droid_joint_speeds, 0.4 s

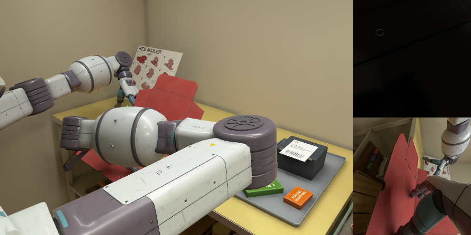R joints 130 11 -99 122 29 -91 39, 646 179 881, 67 -36 -65, 50 86 4, 109, tips 36 -7 154, 35 115 157, 6 130 154. L joints 119 42 -68 37 115 -111 -87, 834 462 878, -22 -6 -97, 7 99 -8, 119, tips 20 36 142, 37 -177 120, 6 -190 126. Torso joints 273. Base. Camera 142 -509 1377, 66 64 -40, 70 -72 0

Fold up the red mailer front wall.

[0.01, 0.33, 0.21, -0.04, 0.53, 0.61, -0.39, 0.02, -0.040, -0.022, -0.004, -0.015, 0.043, -0.011, 0.000, 0.000, 0.000, -0.04, 0.40, -0.03, 0.29, 0.14, 0.07, 0.03, 0.00, 0.000, 0.000, 0.000, 0.000, 0.000, 0.000, 0.000, 0.000, 0.000, 0.000, 0.000, 0.000, 0.000]
